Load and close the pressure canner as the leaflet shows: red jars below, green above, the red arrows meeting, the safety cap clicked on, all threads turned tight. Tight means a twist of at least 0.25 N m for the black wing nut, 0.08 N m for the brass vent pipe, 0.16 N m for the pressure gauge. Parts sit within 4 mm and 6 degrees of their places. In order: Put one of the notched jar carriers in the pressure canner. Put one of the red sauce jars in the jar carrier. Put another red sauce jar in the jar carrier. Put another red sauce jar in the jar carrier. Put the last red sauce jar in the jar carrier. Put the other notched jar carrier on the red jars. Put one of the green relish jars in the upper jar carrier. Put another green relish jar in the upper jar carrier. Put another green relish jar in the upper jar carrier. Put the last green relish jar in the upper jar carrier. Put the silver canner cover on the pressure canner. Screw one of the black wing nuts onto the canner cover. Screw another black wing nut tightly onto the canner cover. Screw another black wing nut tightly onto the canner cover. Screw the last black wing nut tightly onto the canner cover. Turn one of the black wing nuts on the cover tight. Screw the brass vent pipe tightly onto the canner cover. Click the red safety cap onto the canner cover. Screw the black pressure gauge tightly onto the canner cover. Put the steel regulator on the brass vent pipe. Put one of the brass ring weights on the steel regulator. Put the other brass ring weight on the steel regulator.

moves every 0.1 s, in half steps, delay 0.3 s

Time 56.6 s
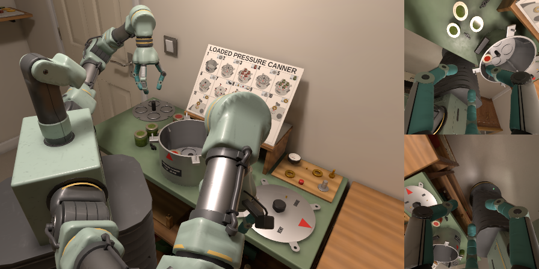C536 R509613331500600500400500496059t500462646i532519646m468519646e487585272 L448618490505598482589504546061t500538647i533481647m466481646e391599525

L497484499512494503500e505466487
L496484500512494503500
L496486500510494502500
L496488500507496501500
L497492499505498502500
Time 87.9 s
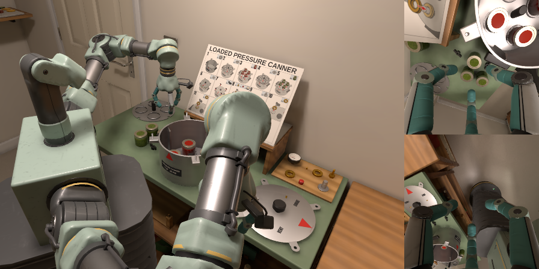C536 R509613331500600500400500496059t500462646i532519646m468519646e487585272 L462647507498600507532508406061t500539646i533481646m467481646e396595523

L452544616497486499500
L452544616497486499500
L452544616499486498500
L452544616499488498500
L453544615499488498500
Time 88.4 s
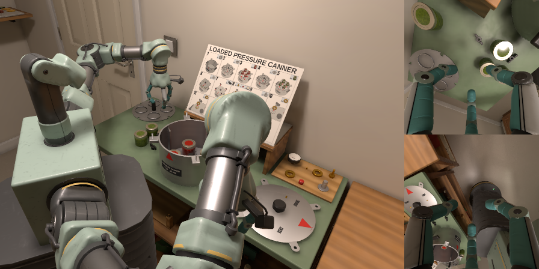C536 R509613331500600500400500496059t500462646i532519646m468519646e487585272 L452656532499600504541504409061t500539646i533481646m467481646e383606526

L453544615497486499500e504526505
L453542615497486499500
L452542612499486498500
L458544596499490498500
L468540574501492497500
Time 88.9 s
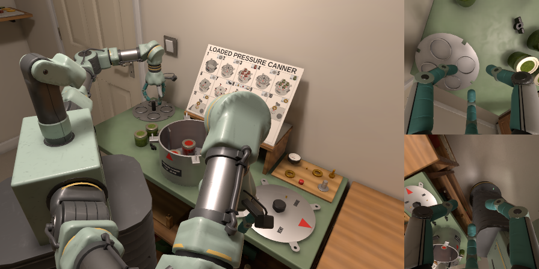C536 R509613331500600500400500496059t500462646i532519646m468519646e487585272 L442666557500600502549502413061t500539646i533481646m467481646e379612526

L481528543
L491512519502498499500
hold
hold
hold
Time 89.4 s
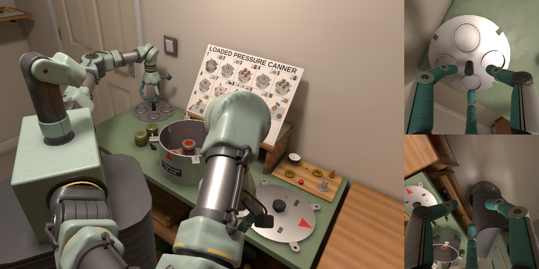C536 R509613332500600500400500496059t500462646i532519646m468519646e488585272 L435675576501600500556499417061t500539646i533481646m467481646e383615527

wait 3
L500494496
hold
hold
L500496496
hold
hold
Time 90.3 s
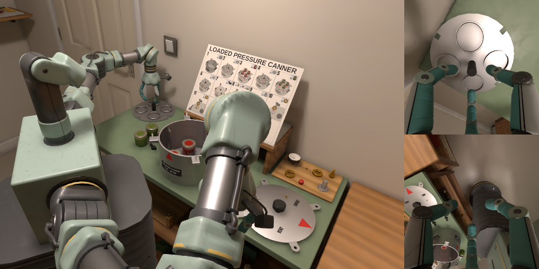C536 R509613332500600500400500496059t500462646i532519646m468519646e488585272 L434676577501600500556500417061t500539646i533481646m467481646e383615527

hold
L499502498t500496500i496502500m504502500
L499506498
L499512498t500496500m504503500
L499512498t500496500i497502500m504503500
L499512498t500496500i497502500
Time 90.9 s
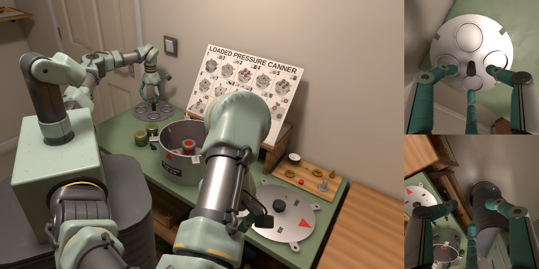C536 R509613332500600500400500496059t500462646i532519646m468519646e488585272 L435676577501600500556500417059t500538646i533481646m468481646e383615527

L499512498501500502500t500496500i497502500m504502500
L499512498t500496500i497502500m504502500
L498514496t500496500i497502500
L499512498t500496500i497502500m504502500
L499512498t500496500i497502500m503502500
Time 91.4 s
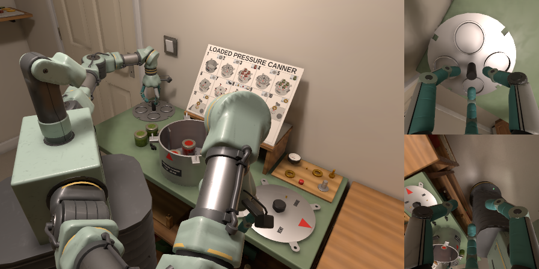C536 R509613332500600500400500496059t500462646i532519646m468519646e488585272 L435679577500600500556500417046t500531646i527484646m474485646e384616527

L499512498t500496500i497502500m503502500
L498512496t500496500i497502500m503502500
Lt500496500i497502500m503502500
L498502496t500496500i497502500m504502500
Lt500496500i497502500m504502500
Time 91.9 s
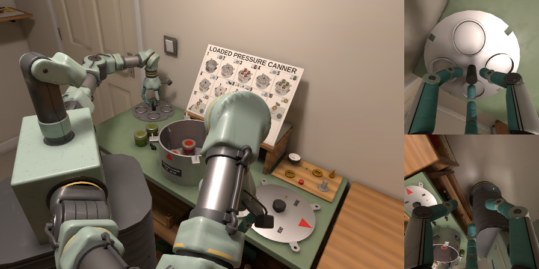C536 R509613332500600500400500496059t500462646i532519646m468519646e488585272 L435682577500600500556500417034t500525646i523487646m479488646e384617528

Lt500496500i497502500m504502500
Lt500496500i497502500m504502500
Lt500496500i496502500m504502500
Lt500501500m504502500
Li496502500m499500500
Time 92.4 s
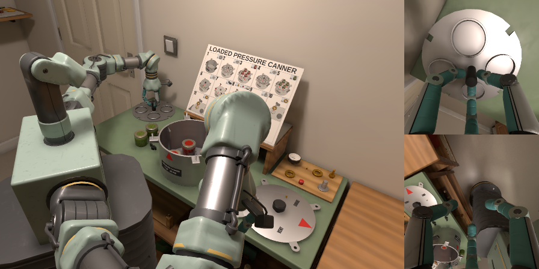C536 R509613332500600500400500496059t500462646i532519646m468519646e488585272 L435684577500600501556501417023t500518646i519490646m484490646e384618528

Lt500489495i487507493m514508492
L499496498t500477488i474515482m527516480
L499492498t500476487i472516479m529517478
L500484496t500479488i475514482m526515481
L501464482t500478487i474515480m527516479
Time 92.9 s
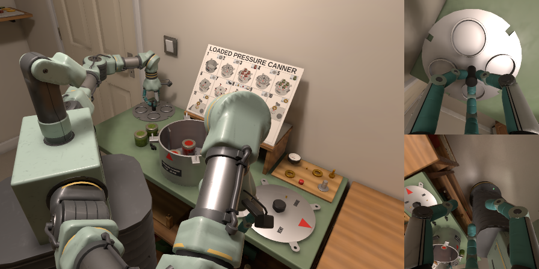C536 R509613332500600500400500496059t500462646i532519646m468519646e488585272 L435684577500600500556500417016t500516646i515492646m487492646e384618528

L505442461t500476485i470517477m530518476
L508422431t500473483i468519473m533519472
L513410408500500500500t500472482i466519472m534520470
L515406392i466519471
L515408387
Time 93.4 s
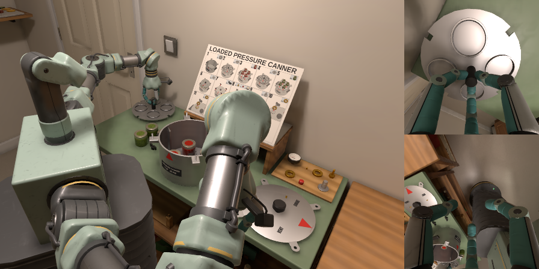C536 R509613332500600500400500496059t500462646i532519646m468519646e487585272 L435679573500600500556500417014t500515645i514492646m487492646e382617527

L514410385
L514410385
L516410385
L518412384
L522416382498498501500e516458497
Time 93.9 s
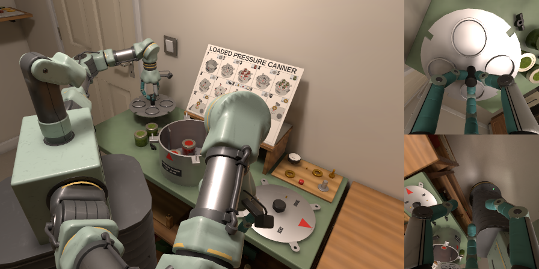C536 R509613332500600500400500496059t500462646i532519646m468519646e487585272 L438661551500600501556501417014t500515645i514492646m488492646e374615526

L528420382
L538428380
L549440379
L562454380
L573466384
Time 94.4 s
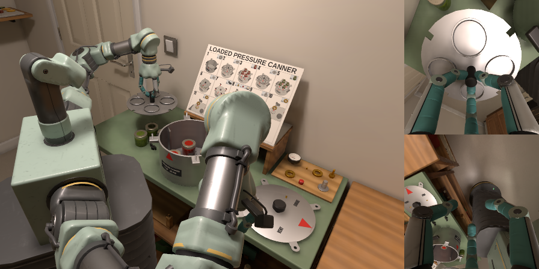C536 R509613332500600500400500496059t500462646i532519646m468519646e487585272 L443644527500600500557500418014t500514645i514492645m488492646e376609525

L582478387499500498500
L588486391
L591492392
L592494394
L592496394
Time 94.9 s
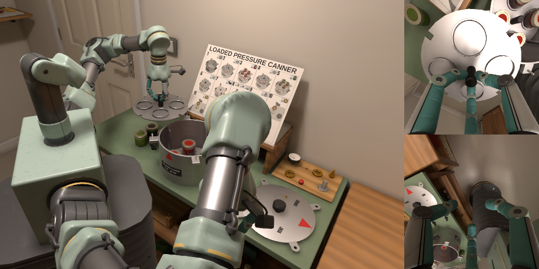C536 R509613331500600500400500496059t500462646i532519646m468519646e487585272 L457637503499600501557501418014t500514645i514492645m488492646e392599524

L594496393497498499500
L593498396
L588506400
L569526421
L545544446
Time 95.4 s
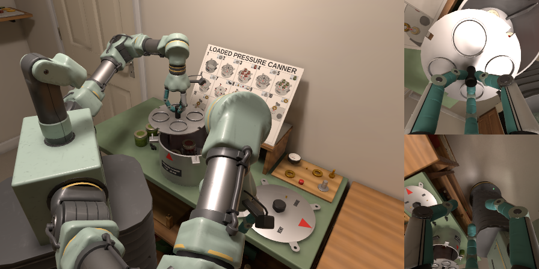C536 R509613331500600500400500496059t500462646i532519646m468519646e487585272 L477637481499600500557501418014t500514645i514492645m488492646e417593519

L521540474
L505522491
hold
hold
hold
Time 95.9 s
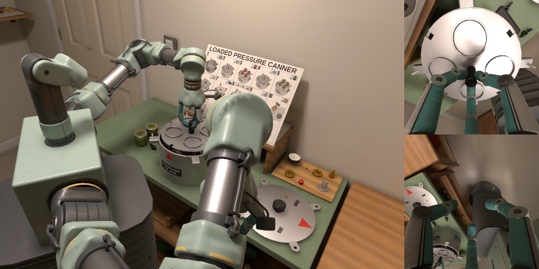C536 R509613331500600500400500496059t500462646i532519646m468519646e487585272 L489644467499600500558500418014t500514645i514492646m488492646e436595512

Lt500472481i466518471
hold
hold
L497496503
hold
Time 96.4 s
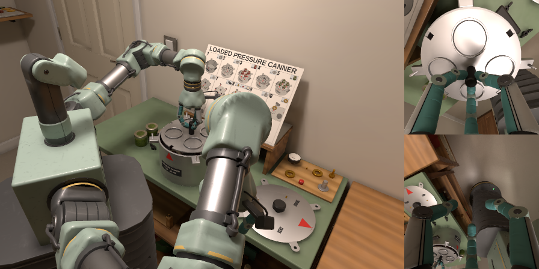C536 R509613331500600500400500496059t500462646i532519646m468519646e487585272 L489644467500600500558500418014t500514645i514492645m488492646e436595513

hold
hold
L495512498502496499500
L492530497502492499500
L492558497
L496576500
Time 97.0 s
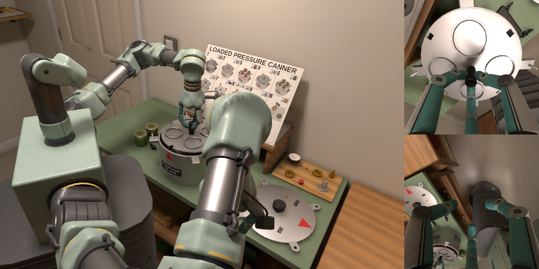C536 R509613331500600500400500496059t500462646i532519646m468519646e487585272 L489644468500600500558500418014t500514645i514492645m488492646e436596513

L498584501
L496580502
L496562500500500500500
L496542500
L497520499
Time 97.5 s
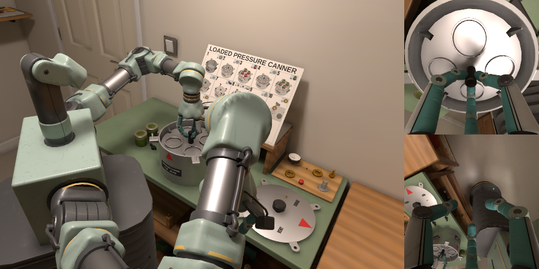C536 R509613331500600500400500496059t500462646i532519646m468519646e487585272 L489657467500600501561501420014t500514645i514492646m488492646e437603515

hold
hold
hold
L497498499500502500500t500479487i472514480m527516479
Lt500492497i490505495m510506495
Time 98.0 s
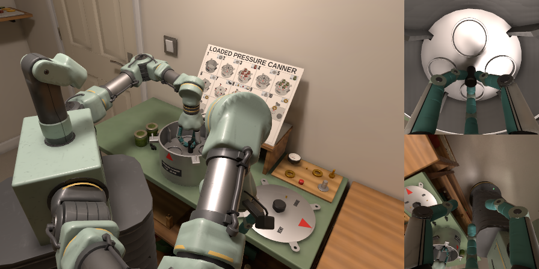C536 R509613331500600500400500496059t500462646i532519646m468519646e487585272 L489667467500600501561501420014t500514645i514492645m488492646e438609516

L497496499t500501500i501500500m499500500
L498492501500498500500t500502500i501499500m499499500
L498478501t500503500i502499500m498499500
L496462502t500503499i503499499m497499499
L485448515500490500500t500513500i510494500m488494500
L470442532500478500500t500521501i517490501m481490500
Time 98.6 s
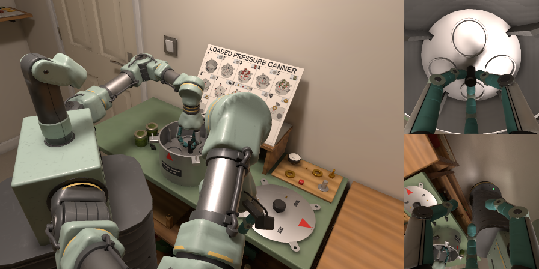C536 R509613331500600500400500496059t500462646i532519646m468519646e487585272 L489667467500600501560501420019t500517646i516490646m486490646e438609515

L455438552499466498500t500523501i519489501m479489501
L443438565499458498500
L434444576500456500500
L430454582500454500500
L427470585500454500500t500501500
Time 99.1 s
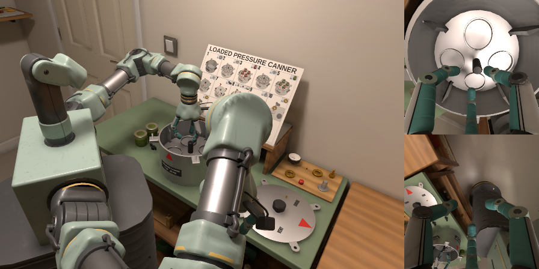C536 R509613331500600500400500496059t500462646i532519646m468519646e487585272 L485657472500600501568501427058t500538646i532481647m468481647e432604517

L426484588500454500500
L426498588500456500500
L426512586500456500500i501500500
L433538578500462500500
L441564566500472500500
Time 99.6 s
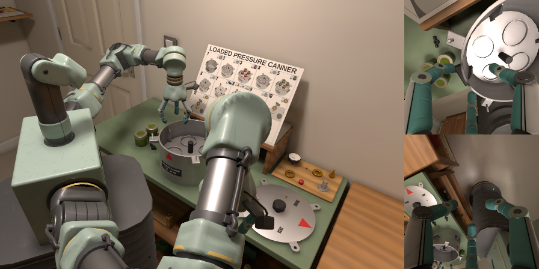C536 R509613331500600500400500496059t500462646i532519646m468519646e487585272 L471648489501600500589500453073t500545646i538478647m461478647e411603524

L459594546501484502500
L477610527
L489604511
L496584502502500499500
L497550499
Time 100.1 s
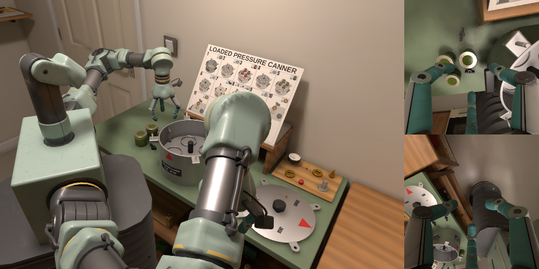C536 R509613331500600500400500496059t500462646i532519646m468519646e487585272 L458658505501600500597499477073t500545646i539478647m461478647e393611527

hold
L497504499
hold
hold
hold
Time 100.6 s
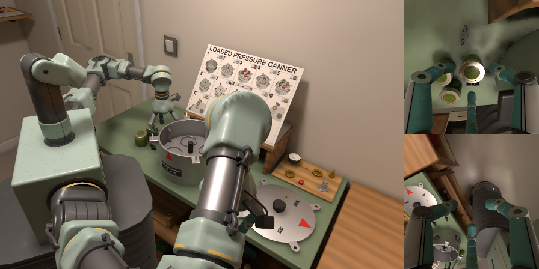C536 R509613331500600500400500496059t500462646i532519646m468519646e487585272 L457674506500600500598500478074t500545646i539478647m461478647e390618528

hold
hold
L499496498
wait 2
L499510498t500495500i496502500m505503500
L501522497
L499532498498500501500t500495500i496502500m505503500
L499532498t500495500i496502500m505503500
L497522499t500495500i496503500m505503500
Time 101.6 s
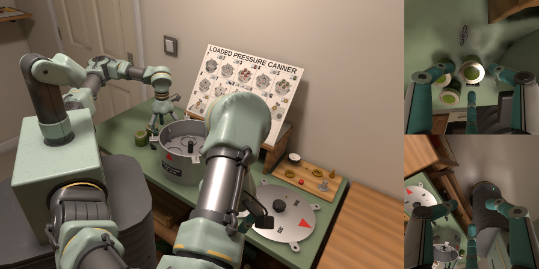C536 R509613331500600500400500496059t500462646i532519646m468519646e487585272 L457675506500600500597500478069t500542646i537479647m463479647e390618528

Lt500495500i495503500m505503500
Lt500495500i495503500m505503500
Lt500501500i495502500m501500500
L499498498t500489497i485508495m515509494
Lt500476491i471517486m529517485
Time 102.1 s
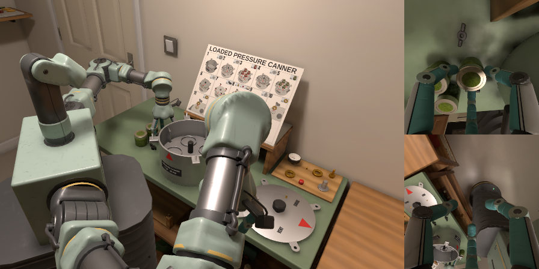C536 R509613331500600500400500496059t500462646i532519646m468519646e487585272 L458681506500600500598500478054t500535647i532482647m470483647e391620528

Lt500467485i461522476m539522475
Li462522477
L497492499
L497486499i463523477
L497466499
L497444499500498500500
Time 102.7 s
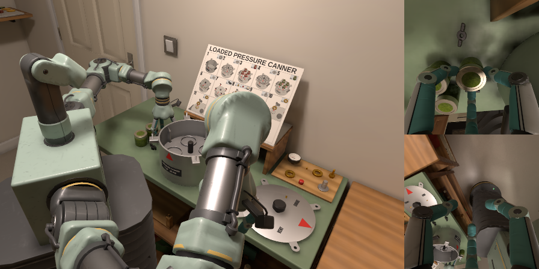C536 R509613331500600500400500496059t500462646i532519646m468519646e487585272 L458681506500600500597500478050t500533646i529482646m472484646e391620528

L499410498502484499500e506464498
L499384498502468499500e509454496
L501368497500452500500e513446495
L502364495500442500500
L517370484500436500500
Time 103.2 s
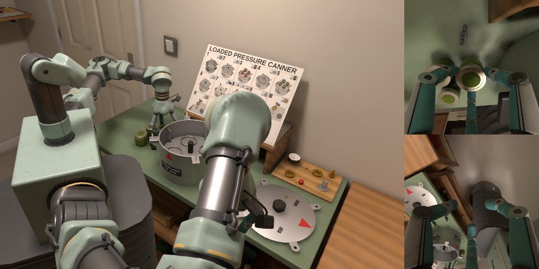C536 R509613331500600500400500496059t500462646i532519646m468519646e487585272 L457673506500600500598500480050t500533646i529482646m472484646e391618528

L537380469500434500500
L565410448500434500500
L587440433500434500500
L600470423500434500500
L605488419500434500500
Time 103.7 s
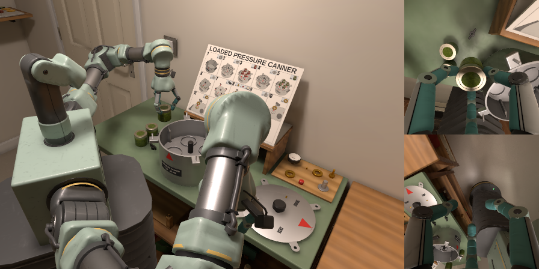C536 R509613331500600500400500496059t500462646i532519646m468519646e487585272 L460646504501600500598499521050t500533646i529482646m472484646e396606526

L605498419500434500500
L605504419500434500500
L605510421499434498500
L603522421499434498500
L594544430499442498500i463524476
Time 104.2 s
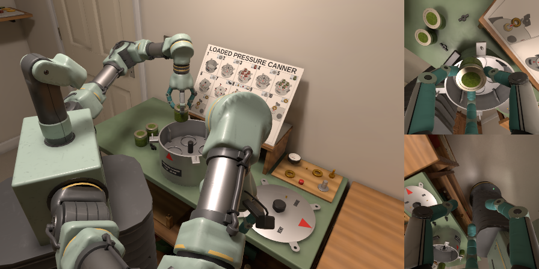C536 R509613331500600500400500496059t500462646i532519646m468519646e487585272 L481639489500600500577500564050t500533646i529482646m472484646e421600521

L579566440499452498500
L551578461499470498500
L524574479
L506548493
hold
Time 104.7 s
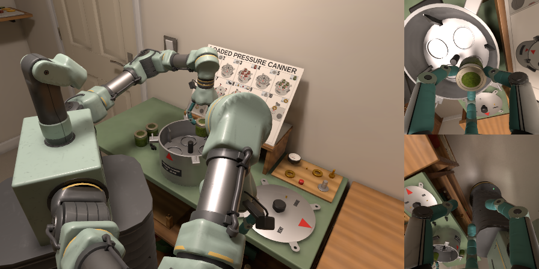C536 R509613331500600500400500496059t500462646i532519646m468519646e487585272 L502646473500600500542500591050t500533646i530483646m472484646e445605510

hold
L496498500500500500500
hold
L498498501
L498502501
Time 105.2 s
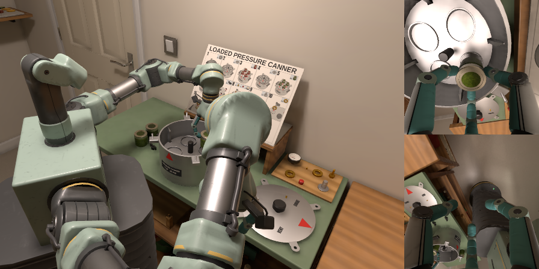C536 R509613331500600500400500496059t500462646i532519646m468519646e487585272 L506656470500600500536500593050t500533646i530483646m472484646e449612509

L498510501
L497518499m537522477
L497520499
L497520499
L498520501
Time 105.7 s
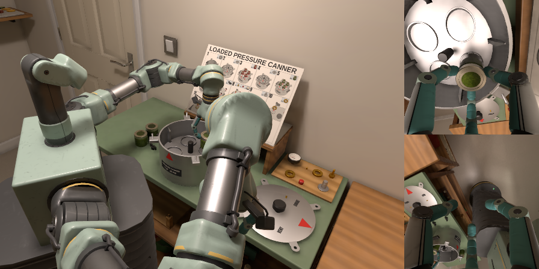C536 R509613331500600500400500496059t500462646i532519646m468519646e487585272 L506658470500600500536500593050t500533646i530483646m472484646e449613509

L498516501
L498510501
hold
hold
Lt500476491i471519485m529518485
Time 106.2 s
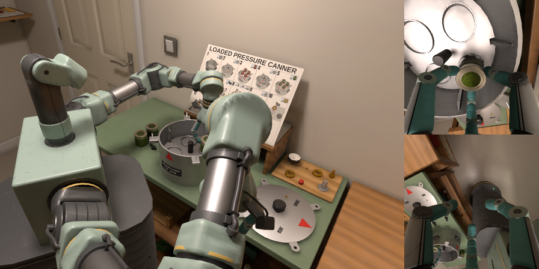C536 R509613331500600500400500496059t500462646i532519646m468519646e487585272 L506663470500600500536500593050t500533646i530483646m472484646e449616510

L496498502501502502500t500492498i489507497m511507497
Lt500501500i501500500m499500500
L494494501500500500500t500502500i502499500m499499500
L494480501t500502500i502499500m498498500
L496460500t500503500i503498500m497498500
L496440500500496500500t500507500i505497500m493496500
L493430503500494500500t500505500i504498500m494497500
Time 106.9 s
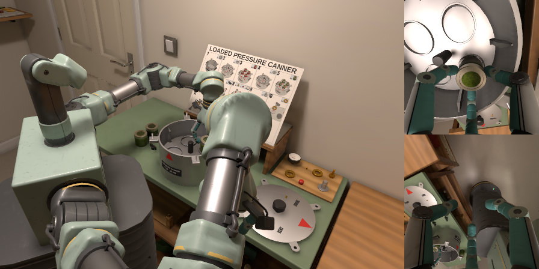C536 R509613331500600500400500496059t500462646i532519646m468519646e487585272 L506663470499600500536500593055t500536646i532482647m470483646e449616509

L478424520500486500500i502499500
L458428544500476500500
L435448573500470500500
L417472592500468500500
L407488604500468500500
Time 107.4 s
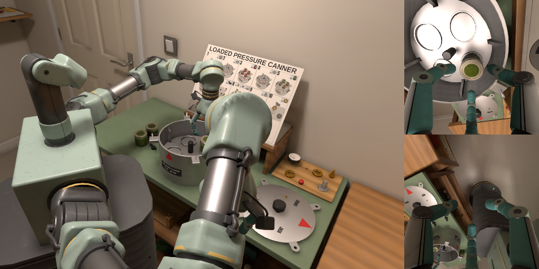C536 R509613331500600500400500496059t500462646i532519646m468519646e487585272 L505652471500600500533500594067t500542646i536479647m464479647e448609509

L404494606500468500500
L404496606500466500500
L404496606500466500500
L406496605500466500500
L406496607500468500500
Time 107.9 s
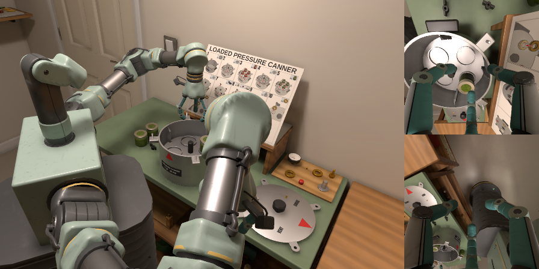C536 R509613331500600500400500496059t500462646i532519646m468519646e487585272 L489645489500600500511500599068t500542646i536479647m463479646e428606519

L414500610500468500500
L426506616500468500500
L454516622500468500500
L484528626503468501500
L521538621503468501500
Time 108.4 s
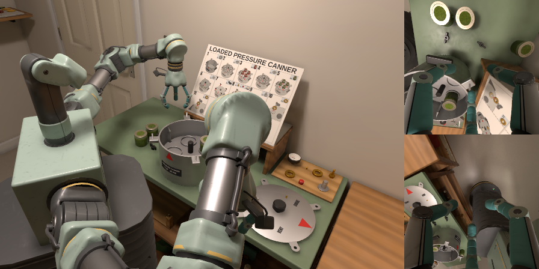C536 R509613331500600500400500496059t500462646i532519646m468519646e487585272 L469645512501600500486500599068t500542646i536479647m463479646e404608526

L548546614503468501500
L570550603502466499500
L581556594502468499500
L581568583502470499500
L571582570502474499500
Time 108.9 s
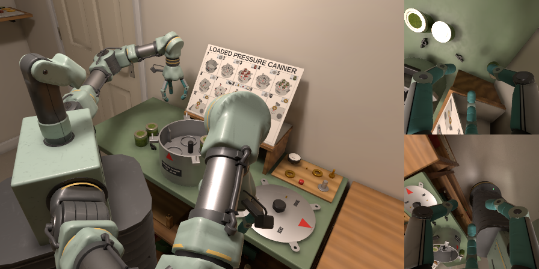C536 R509613331500600500400500496059t500462646i532519646m468519646e487585272 L467651538500600499463501593068t500542646i536479647m463479646e400611527

L551592548
L531588528
L515560511
L505530502
hold
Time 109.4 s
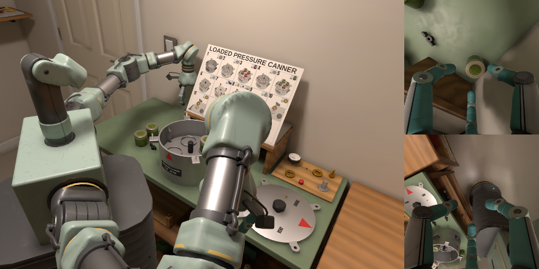C536 R509613331500600500400500496059t500462646i532519646m468519646e487585272 L482666556500600499445500583068t500542646i536479647m463479646e420617524

hold
hold
L498498496500498500500
hold
hold
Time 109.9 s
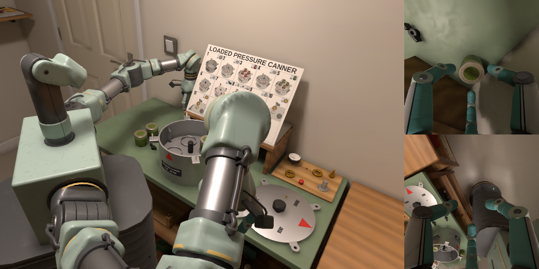C536 R509613331500600500400500496059t500462646i532519646m468519646e487585272 L485674558500600500444500583068t500542646i536479647m463479646e422621524

L497496499
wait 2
L499520498500502500500t500496500i496502500m504503500
L501542497
L499542498t500496500i496502500m504502500
Lt500496500i496503500m504502500
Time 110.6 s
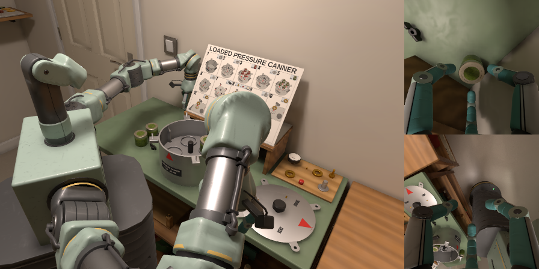C536 R509613331500600500400500496059t500462646i532519646m468519646e487585272 L485674557500600500443500582068t500542646i536479647m463479646e422621524

Lt500496500i495503500m504502500
Lt500496500m504502500
Lt500500501i499501500m501500500
L499496498t500488496i484509494m516509494
Lt500476491i470517485m530517485
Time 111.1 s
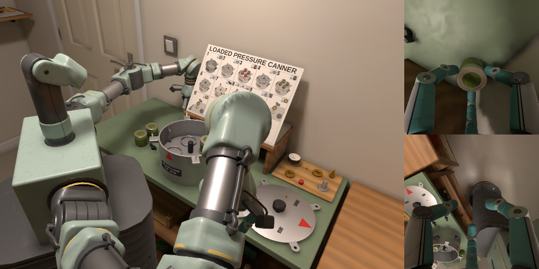C536 R509613331500600500400500496059t500462646i532519646m468519646e487585272 L485681558500600500444500583055t500535646i531482647m469482647e422625524

Lt500468485i461522475m539522476
L497492499i462522476m538522477
L497484499t500470486
L497464497
L496442495500502500500
L489414485500506500500
